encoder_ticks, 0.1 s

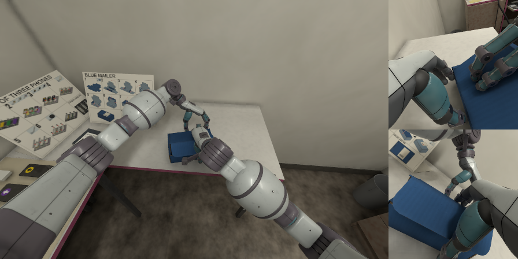R joints 37 27 -41 128 -2 -80 43, 606 -34 85, 28 4 -96, 95 13 28, 119, tips 22 -14 152, 30 135 151, 6 137 153. L joints 75 18 -54 66 89 -82 -39, 741 -32 61, -34 -3 -94, -16 99 2, 80, tips 22 -8 153, 30 -108 155, 6 -108 155. Torso joints 503. Base. Head -2 47. Camera 180 -3 652, 69 -2 -73, -3 -100 0
2466,2354,1579,3508,2021,1138,2540,119,22,-14,152,30,135,151,6,137,153,2906,2250,1429,2801,3055,1120,1605,80,22,-8,153,30,-108,155,6,-108,155,503,0,0,2048,2026,2579

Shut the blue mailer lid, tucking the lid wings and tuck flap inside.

2474,2350,1586,3522,2067,1073,2527,118,21,-12,153,30,127,154,6,126,155,2907,2250,1428,2802,3055,1119,1605,80,22,-8,153,30,-109,155,6,-108,155,502,0,0,2048,2026,2579
